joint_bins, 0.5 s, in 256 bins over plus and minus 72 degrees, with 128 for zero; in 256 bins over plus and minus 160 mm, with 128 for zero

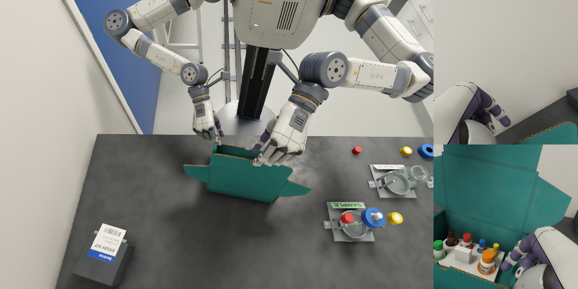R joints 53 60 -74 129 22 -48 93, 500 -114 931, 18 50 -85, 98 0 21, 14, tips 15 26 124, 15 67 126, 6 44 74, -10 40 66, -21 39 60. L joints 89 28 -73 99 48 -65 78, 650 -10 1151, 27 -43 -86, -95 1 -31, 15, tips 15 -25 124, 15 -67 125, 6 -44 74, -10 -40 66, -21 -39 60. Torso joints 690. Base. Camera 892 -65 1638, -46 -7 -89, -18 98 1

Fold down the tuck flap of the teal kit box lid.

124 125 127 124 123 130 129 10 128 133 128 129 121 129 128 128 128 128 128 128 128 128 128 124 128 127 129 124 130 130 14 128 122 128 129 134 128 128 128 128 128 128 128 128 128 128 128 128 128 128
